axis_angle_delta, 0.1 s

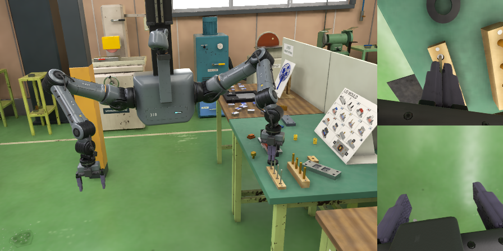R 363 -393 782, 0 0 -100, 0 -100 0, 94. L 474 444 896, 0 0 -100, 58 82 0, 5. Base. Camera 1717 -99 1574, -92 12 -36, 15 99 -4

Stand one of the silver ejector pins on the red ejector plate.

left position: 0.0 0.0 0.0; gripper: 0.0
